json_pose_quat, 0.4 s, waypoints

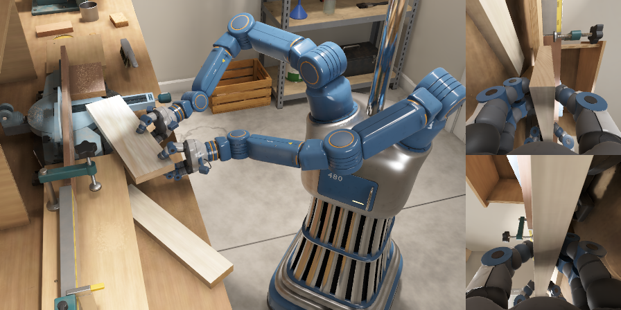R 413 -590 919, 97 -24 -6, -6 2 -100, 19, tips 0 -21 115, 15 21 116, -15 21 117. L 484 -454 916, 72 -69 -5, 4 -4 100, 28, tips 0 25 117, 15 -25 118, -15 -25 118. Camera 1312 221 1808, -67 -37 -64, -48 88 0
{"right": {"position": [0.413, -0.590, 0.919], "rotation": [0.424, -0.449, 0.575, -0.537], "gripper": 0.019, "thumb": [0.000, -0.021, 0.115], "index": [0.015, 0.021, 0.116], "middle": [-0.015, 0.021, 0.117]}, "left": {"position": [0.484, -0.454, 0.916], "rotation": [0.633, 0.668, 0.284, 0.269], "gripper": 0.028, "thumb": [0.000, 0.025, 0.117], "index": [0.015, -0.025, 0.118], "middle": [-0.015, -0.025, 0.118]}}

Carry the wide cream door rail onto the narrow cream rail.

{"right": {"position": [0.413, -0.589, 0.924], "rotation": [0.419, -0.446, 0.577, -0.541], "gripper": 0.004, "thumb": [0.000, -0.005, 0.105], "index": [0.016, 0.006, 0.108], "middle": [-0.016, 0.006, 0.109]}, "left": {"position": [0.483, -0.453, 0.920], "gripper": 0.019, "thumb": [0.000, 0.025, 0.116], "index": [0.015, -0.016, 0.117], "middle": [-0.015, -0.016, 0.117]}}
